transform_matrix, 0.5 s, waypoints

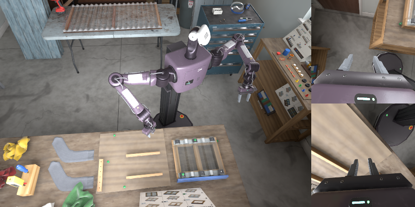R 237 -395 97, 10 7 -99, -43 90 2, 30. L 355 387 204, 35 -12 -93, -34 -94 -1, 62. Base. Camera 802 -670 1404, -50 28 -82, 46 89 2
right matrix: -0.897 -0.431 0.099 0.237 -0.425 0.902 0.073 -0.395 -0.121 0.024 -0.992 0.097; gripper: 0.030
left matrix: 0.873 -0.335 0.355 0.355 -0.315 -0.942 -0.116 0.387 0.373 -0.011 -0.928 0.204; gripper: 0.062
base: 0.000 0.000 0.000

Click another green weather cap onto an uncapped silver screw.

right matrix: -0.974 -0.226 0.034 0.131 -0.225 0.974 0.021 -0.561 -0.038 0.013 -0.999 0.097
left matrix: 0.873 -0.336 0.354 0.355 -0.315 -0.942 -0.116 0.387 0.373 -0.011 -0.928 0.204
